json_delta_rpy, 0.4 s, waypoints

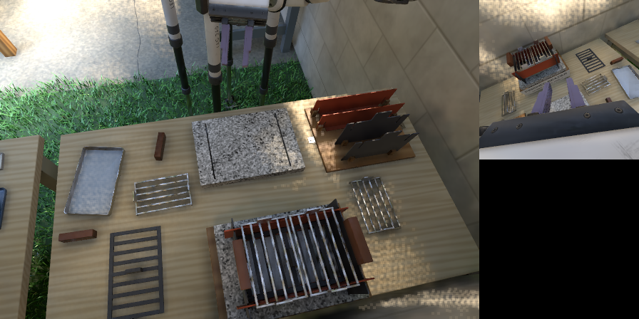R 444 -354 399, 56 -60 -57, -73 -69 1, 30. Base. Camera 753 -642 824, -30 31 -90, 68 74 3

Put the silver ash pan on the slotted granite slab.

{"arm": {"position": {"x": -50.6, "y": -98.1, "z": -83.9}, "rotation": {"roll": 2.8, "pitch": 2.6, "yaw": 1.0}}}
